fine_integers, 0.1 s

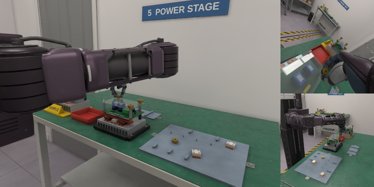R 520 37 125, 0 0 -100, -20 98 0, 13, tips 12 27 104, 20 54 105, 5 53 105, -9 35 47, -18 35 43. Base. Camera -59 -476 324, 80 55 -24, 57 -82 2
51996,3671,12488,3110,-31251,69,1337,1249,2726,10395,2009,5394,10488,506,5252,10464,-867,3514,4706,-1813,3479,4290,0,0,0

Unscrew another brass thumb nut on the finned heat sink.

51983,3698,12518,5602,-30945,8,1175,1302,2668,10398,2009,5442,10485,505,5251,10463,-758,3408,4811,-1769,3439,4314,-4,-7,-6
